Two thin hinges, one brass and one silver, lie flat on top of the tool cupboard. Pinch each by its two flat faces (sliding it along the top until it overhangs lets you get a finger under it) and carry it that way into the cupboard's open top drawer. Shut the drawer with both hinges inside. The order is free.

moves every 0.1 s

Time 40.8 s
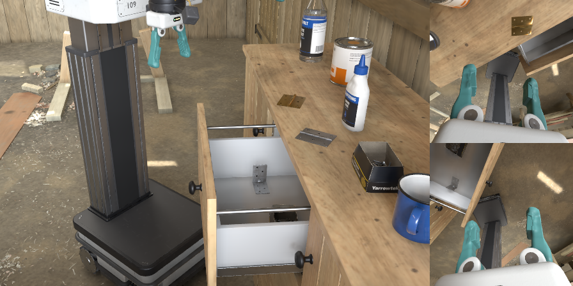C528 R476571471500600500435500424072e442473525 L547556552500600500434500425072e498467603

R499499501 L499499501
R499502501 L499502501
R499508501e501510499 L500508501e501510499
R500517501e501519499 L500518501e501519499
R500525501e501526499 L500525501e501526499
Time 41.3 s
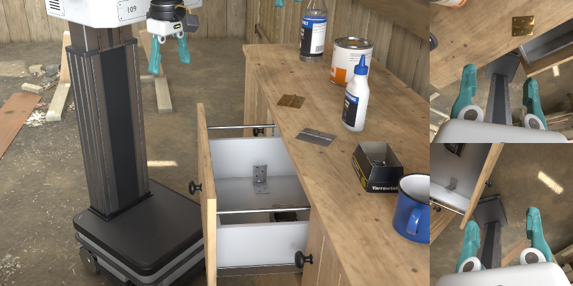C528 R476575471500600500435500424072e442476525 L547560552500600500434500425072e499470602

R500528501e502527498 L499528501e502526499
R499526501e501526498 L499526501e502525499
R499523501e501524499 L499524501e501524499
R499521501e500523500 L499522501e500523499
R499518501e500522501 L499518502e499522500
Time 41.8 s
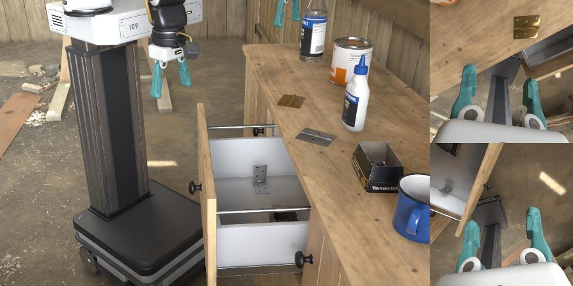C528 R476588471500600500435500424072e442488525 L547573552500600500434500425072e499481602

R499510501e499516502 L500510502e499517502
hold
hold
L499499501
R500500501
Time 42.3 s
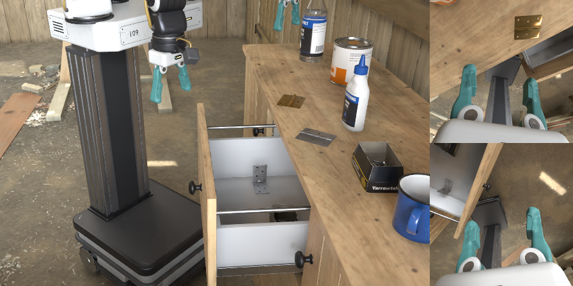C528 R476589471500600500435500424072e442492526 L547574552500600500434500425072e498485603

hold
R506501502500502498491
R522503505502508494500
R540505508504515490479
R554507510505520487500
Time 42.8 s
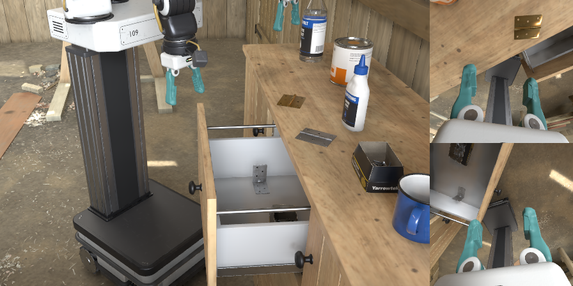C528 R486591472508600503426508433053e443494524 L547574552500600500434500425072e498485603

R561508511505522485477
R563508511505523484500
R564508511506523484488
R563507510506523484500
R564507510506524483487
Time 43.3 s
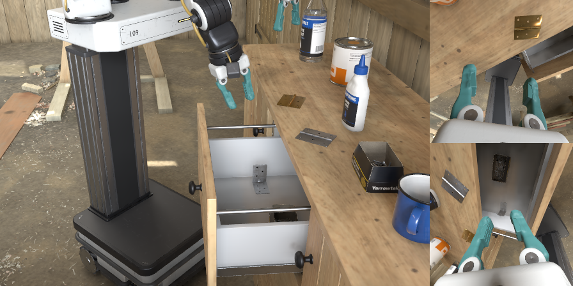C528 R513595475531595504412530462028e451502521 L547574552500600500434500425072e498485603

R564507510505524483500
R563508510505524484493
R563511510505523484500
R561515510505521485495
R557521509504518486500
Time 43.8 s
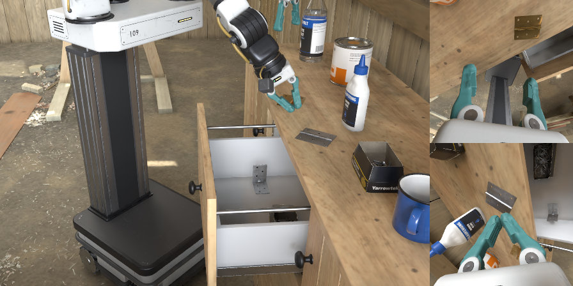C528 R543600479553585495415553498000e462514522 L547574552501600500434500425072e498485603

R550524508503515489500
R541525507502512492500
R530520505501508494500
R516512504
hold
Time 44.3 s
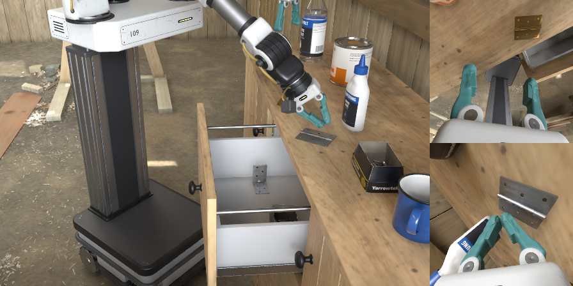C528 R561611481561578489423562514000e471532525 L547574552500600500434500425072e498485603

R500499501
hold
hold
hold
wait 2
R497498501
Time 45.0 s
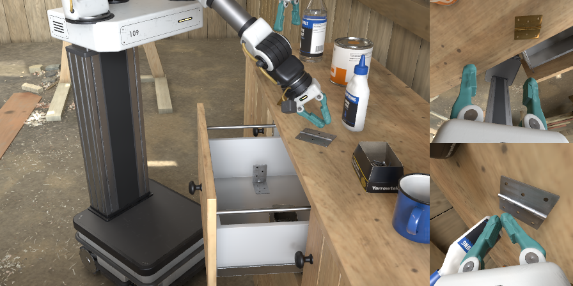C528 R561610481562578488423563514000e471532525 L547574552500600500434500425072e498485603

hold
hold
hold
hold
R499506501
R499514502
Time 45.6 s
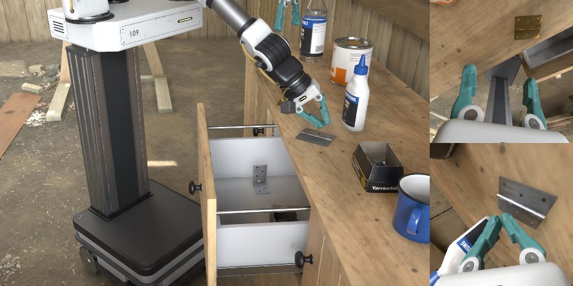C528 R561612481562578488423563514000e471532524 L547574552500600500434500425072e498485603

R499517502
R499512501
R499507500
R499506501
hold
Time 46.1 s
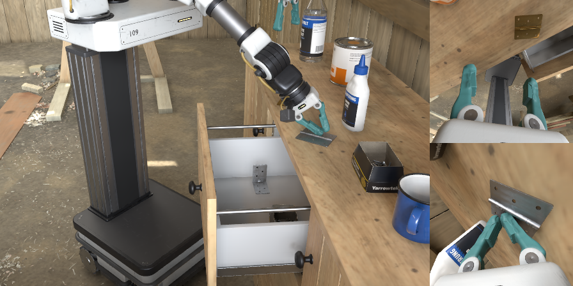C528 R561616481562577488424563514000e471537524 L546574553501600500434500425072e498485603

R498506501 L500500499
R488506499
R475506497
R463506496
R461506496501500501500
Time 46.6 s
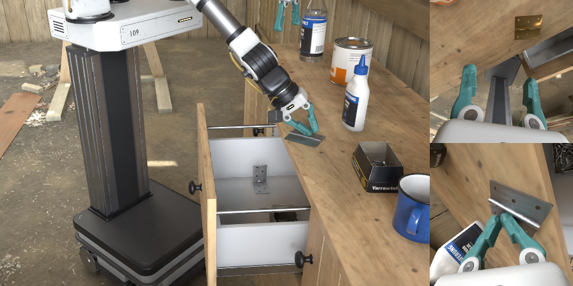C528 R555616480563577488424564514000e467530520 L547575552500600500434500425072e499485603

R471505497
R484505499
hold
hold
hold
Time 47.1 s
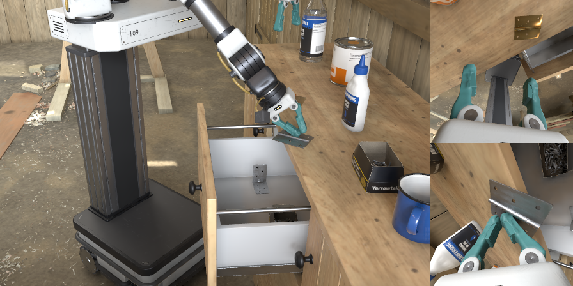C528 R548616480562577488424564514000e462526516 L547575552500600500434500425072e498485603

R493505500
R489504500
R489495500
R490485500500501499516
R481476500498506493500
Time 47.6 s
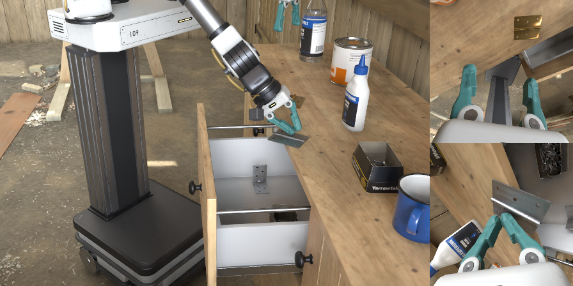C528 R545614479562577488424563515000e459523515 L547575552500600500434500425072e498485603

R467474502496510486530
R457481502494513482500
R459487500494514479540e411547450
R465497498494513479500e427561468
R472504499494512481500e443563482
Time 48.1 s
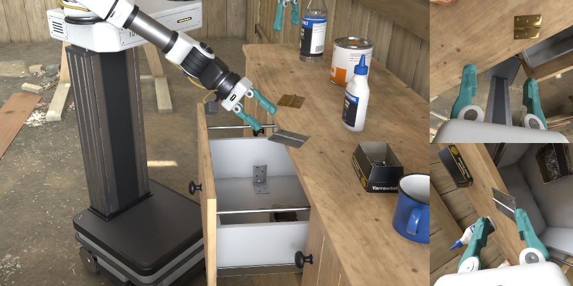C528 R526608480577555467449584521040e425532495 L546574552500600500434500425072e498485603

R482505500496508487500
hold
hold
hold
hold
hold
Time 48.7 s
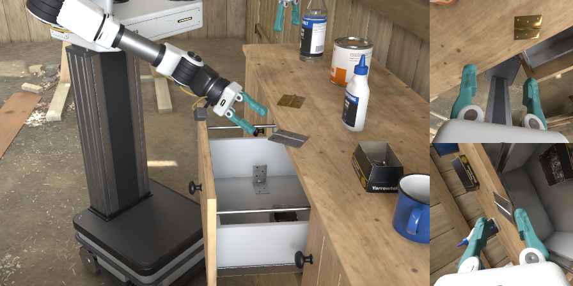C528 R523609480579548461457588521040e415544494 L547574552500600500434500425072e498485603

R501504501498500495500
R504509500495500490500
R507513498493500485500
R510514497493500484494
R515512495494500487500
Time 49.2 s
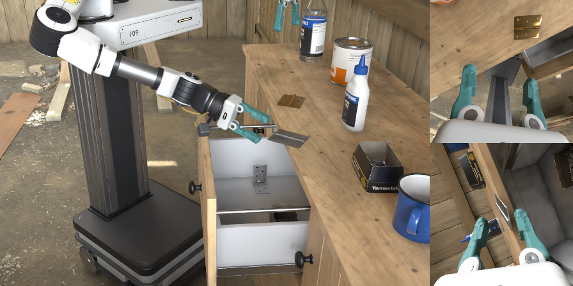C528 R526613479585532458472595514040e412561496 L547574552500600500434500425072e498485603

R520510494496500492490
R521506492
R518504493
R511500496
hold
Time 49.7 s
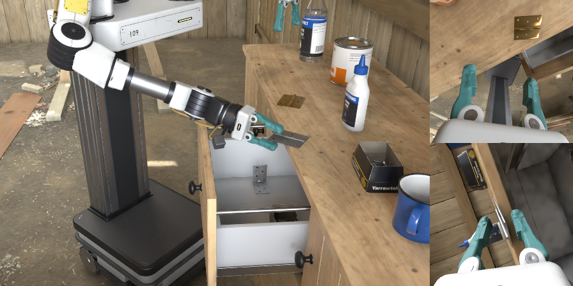C528 R534617475587524457478597511030e418570500 L547575552500600500434500425072e498485603

hold
R499499501500500500470
hold
hold
hold
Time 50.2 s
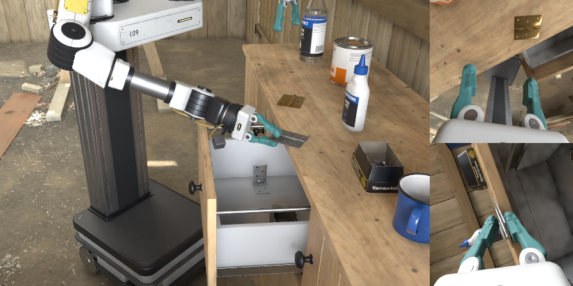C528 R534617475587524457478597511002e418570500 L547574552500600500434500425072e498485603

hold
hold
R500497501
R500490501
R498481502500499501500
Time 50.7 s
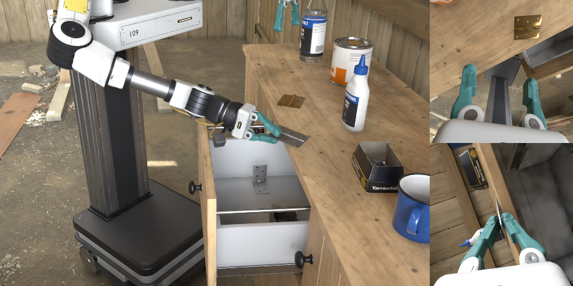C528 R535616475587524457478597511002e418570499 L547574552500600500434500425072e498485603

R487475506502499505500
R477475510504500509500
R479484510504500508500
R490493505502500505500
R498499502
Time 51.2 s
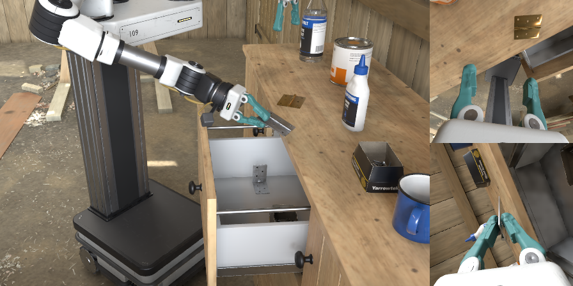C528 R528607478584534459469594515002e414555495 L546574552500600500434500425072e498485603

hold
hold
R496496506502497505500
R491493510504494512500
R487490514505490518500
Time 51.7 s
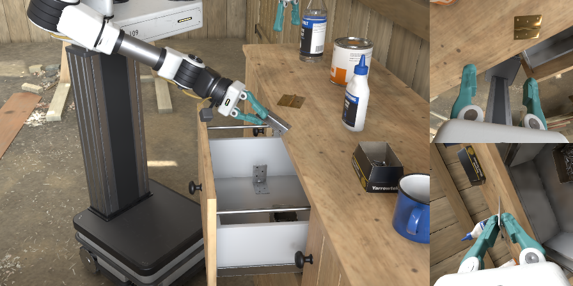C528 R526606481583543465460590516002e415548494 L546574552500600500434500425072e498485603

R485490516506489520500
R484490517507488522500
R484491517507488522500
R486497516507488522500
R490507516506488522500
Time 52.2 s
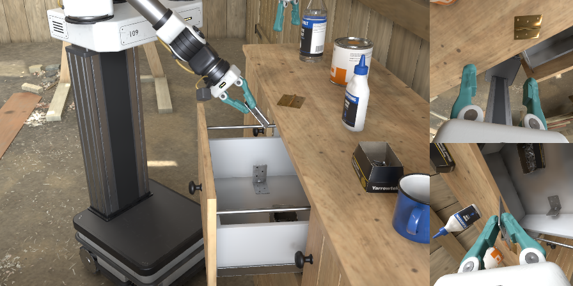C528 R519605488568572487429569515002e426515501 L547574552500600500434500425072e498485603

R499524513505488522500
R507539511503488521500
R511550510501488521500
R511556511500488520500
R510557510500488519500
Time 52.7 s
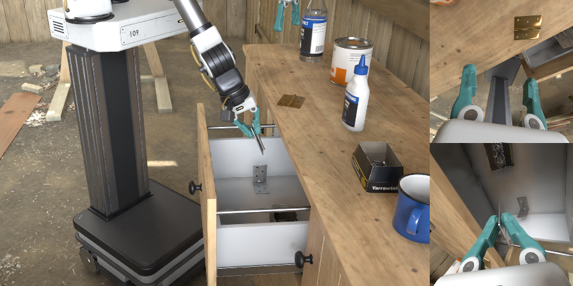C528 R523626493541591502409541502002e457515516 L547575552500600500434500425072e498485603

R508559509501489517500
R505559506501492511500
R502559504501496506500
R499554502501499502500
R498547500
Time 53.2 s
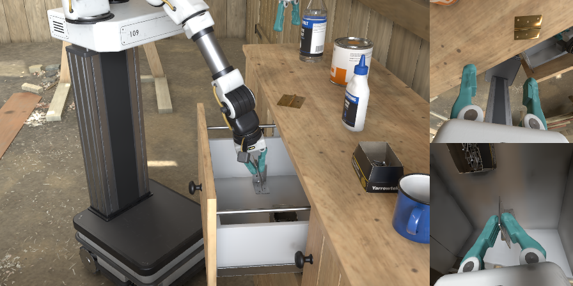C528 R526653495527596508404527494002e469541521 L547574552500600500434500425072e498485603

R498539500
R498531500
R498518501
R498507500
hold
